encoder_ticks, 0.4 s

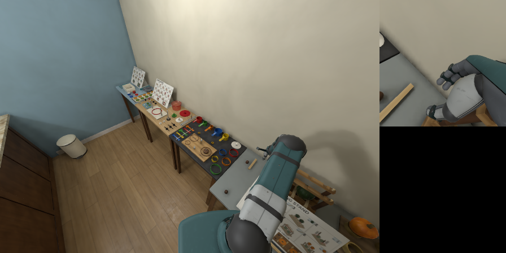R joints 45 69 75 0 0, 552 -473 174, 0 1 -100, 70 -71 -1, 43, tips 15 18 125, 24 76 125, 7 76 125. Torso joints 936. Base. Camera 23 166 1033, 73 -6 -68, -8 -100 0
2562,2832,2900,2043,2053,43,15,18,125,24,76,125,7,76,125,936,0,0,2048

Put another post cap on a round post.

2501,2957,2816,1997,2050,43,15,18,125,24,76,125,7,77,125,936,0,0,2048
